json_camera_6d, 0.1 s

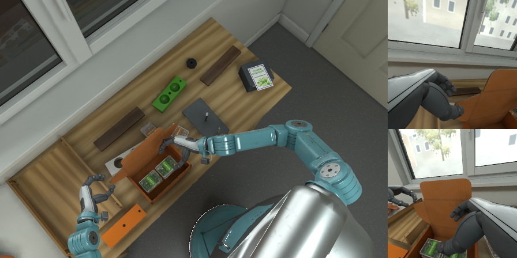R -91 109 1148, -61 66 44, -66 -73 17, 64, tips 15 7 125, 21 86 125, 4 87 126. L -303 188 1094, 47 -34 81, 75 63 -17, 34, tips 15 -22 124, 21 -71 125, 4 -71 125. Base. Camera 1319, 4 -31 -95
{"right": {"position": [-0.091, 0.109, 1.148], "rotation": [-0.435, 0.191, -0.880, -0.665, -0.727, 0.171], "gripper": 0.064, "thumb": [0.015, 0.007, 0.125], "index": [0.021, 0.086, 0.125], "middle": [0.004, 0.087, 0.126]}, "left": {"position": [-0.303, 0.188, 1.094], "rotation": [0.454, -0.694, -0.559, 0.755, 0.633, -0.173], "gripper": 0.034, "thumb": [0.015, -0.022, 0.124], "index": [0.021, -0.071, 0.125], "middle": [0.004, -0.071, 0.125]}, "base": [0.000, 0.000, 0.000]}

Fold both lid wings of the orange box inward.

{"right": {"position": [-0.061, 0.070, 1.135], "rotation": [-0.441, 0.180, -0.879, -0.648, -0.742, 0.173], "gripper": 0.065, "thumb": [0.015, 0.007, 0.125], "index": [0.021, 0.086, 0.125], "middle": [0.004, 0.087, 0.126]}, "left": {"position": [-0.303, 0.188, 1.094], "rotation": [0.454, -0.694, -0.559, 0.755, 0.633, -0.173], "gripper": 0.034, "thumb": [0.015, -0.022, 0.124], "index": [0.021, -0.071, 0.125], "middle": [0.004, -0.071, 0.125]}, "base": [0.000, 0.000, 0.000]}
